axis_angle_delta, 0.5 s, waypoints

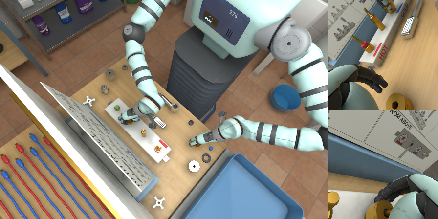R 522 -20 57, 0 0 -100, 75 -66 0, 28, tips 9 19 104, 22 56 105, 7 63 105. L 354 258 42, 0 0 -100, -89 45 0, 57, tips 12 -5 104, 20 -74 106, 6 -74 105. Base. Camera 653 234 881, -32 -21 -92, -71 70 9

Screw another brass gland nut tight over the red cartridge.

right position: -0.2 -0.3 0.0; rotation: -0.32 0.13 -0.94 0.4; gripper: 2.6; thumb: 0.0 -0.1 0.0; index: 0.0 0.1 0.0; middle: 0.0 0.1 0.0
left position: 0.0 -0.1 -1.6; rotation: 0.71 -0.70 0.08 0.1; gripper: 4.6; thumb: 0.0 -0.6 0.0; index: 0.0 0.4 0.0; middle: 0.0 0.5 0.0
base: 0.0 0.0 0.0
